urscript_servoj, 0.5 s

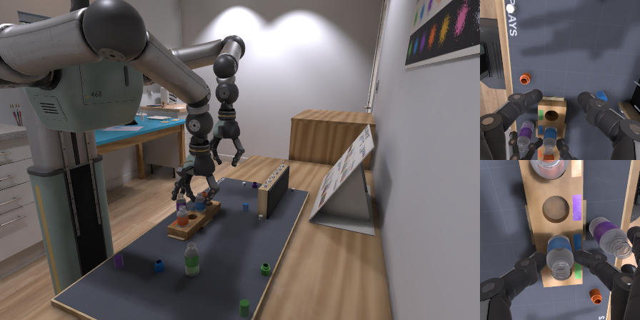R joints 100 6 -115 105 -63 6 9, 417 27 82, -4 3 -100, -100 1 4, 27, tips 0 -23 145, 23 78 145, 0 22 146, -23 78 145. L joints 112 44 -116 126 -72 6 -10, 426 199 155, 0 -1 -100, 100 1 0, 38, tips 0 28 145, 23 -103 129, 0 -27 146, -23 -103 129. Torso joints 747. Base. Camera 815 -634 440, -36 89 -29, 92 38 2
servoj([1.7506, 0.0982, -2.0009, 1.8388, -1.0920, 0.0973, 0.1549]) # right
rq_move(200) # right
set_thumb([0.000, -0.023, 0.145]) # right
set_index([0.023, 0.078, 0.145]) # right
set_middle([0.000, 0.022, 0.146]) # right
set_ring([-0.023, 0.078, 0.145]) # right
servoj([1.9472, 0.7601, -2.0271, 2.2031, -1.2508, 0.1030, -0.1667]) # left
rq_move(179) # left
set_thumb([0.000, 0.028, 0.145]) # left
set_index([0.023, -0.103, 0.129]) # left
set_middle([0.000, -0.027, 0.146]) # left
set_ring([-0.023, -0.103, 0.129]) # left
set_torso([0.747])
set_base([0.000, 0.000, 0.0000])

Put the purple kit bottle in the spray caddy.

servoj([1.8462, 0.1440, -1.9274, 1.8965, -1.1494, 0.1886, 0.1763]) # right
rq_move(176) # right
set_thumb([0.000, -0.029, 0.145]) # right
set_index([0.023, 0.098, 0.133]) # right
set_middle([0.000, 0.027, 0.146]) # right
set_ring([-0.023, 0.098, 0.133]) # right
servoj([1.9440, 0.7093, -2.0338, 2.2156, -1.2243, 0.0957, -0.0220]) # left
rq_move(178) # left
set_index([0.023, -0.102, 0.129]) # left
set_ring([-0.023, -0.102, 0.129]) # left
set_torso([0.749])
set_base([0.000, 0.000, -0.0002])
